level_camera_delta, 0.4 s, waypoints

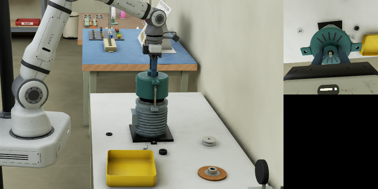R 61 535 1858, -1 100 0, 11 0 -99, 44. Base. Camera 1531, 1 32 95, 100 -3 0

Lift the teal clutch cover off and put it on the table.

R505369502500500499489 B500500500
